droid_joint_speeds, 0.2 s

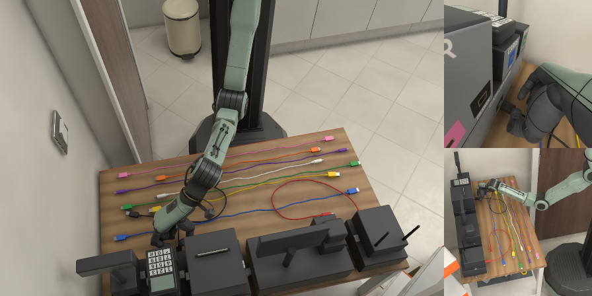R joints 18 37 75 -25 -77 72, 779 -300 29, 40 4 -91, 11 -99 0, 10, tips 23 35 129, 23 76 131, 8 53 89, -13 49 79. Torso joints 573. Base. Camera 1149 -178 1108, -55 4 -84, 9 100 -2

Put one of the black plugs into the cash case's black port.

[-0.06, -0.08, 0.12, -0.01, -0.04, 0.00, 0.91, -0.002, 0.005, 0.002, 0.000, 0.000, 0.000, 0.000, 0.000, 0.000, 0.000, 0.000, 0.000, 0.000, 0.000, 0.000, 0.00]
